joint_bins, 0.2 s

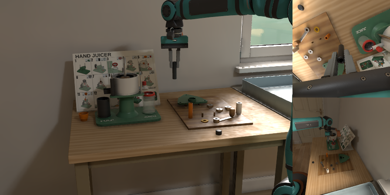R joints -25 -3 98 0 85 43, 577 242 247, 0 0 -100, 30 95 0, 16. Camera -672 712 505, 92 -25 -29, -27 -96 -3

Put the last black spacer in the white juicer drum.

119 139 106 128 140 82 23
